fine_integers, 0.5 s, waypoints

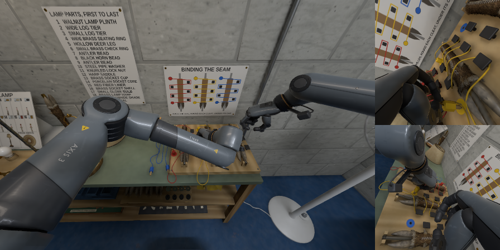R 531 -271 923, 0 0 -100, 45 90 0, 4, tips 18 32 107, 25 60 109, 6 44 75, -13 40 67. L 533 -60 813, 4 43 -90, -99 -10 -9, 0, tips 15 -40 107, 24 -50 109, 6 -45 63, -14 -43 56. Base. Head 0 40. Camera 135 0 1280, 77 0 -64, 0 -100 0
53094,-27118,92303,7185,30562,55,395,1756,3171,10726,2517,6039,10889,560,4392,7482,-1308,3995,6654,53259,-6036,81339,-20672,18363,3710,0,1542,-4046,10727,2414,-4956,10886,560,-4509,6325,-1357,-4299,5641,0,0,0,-15,6968

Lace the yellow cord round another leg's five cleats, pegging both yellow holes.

53089,-27200,92355,7185,30561,54,419,1741,3112,10770,2508,6050,10889,560,4341,7534,-1325,3993,6664,53459,-5636,80739,-20668,18358,3706,0,1799,-4721,10402,2318,-4303,10429,560,-4511,6317,-1344,-4302,5634,17,2,1,-24,6969
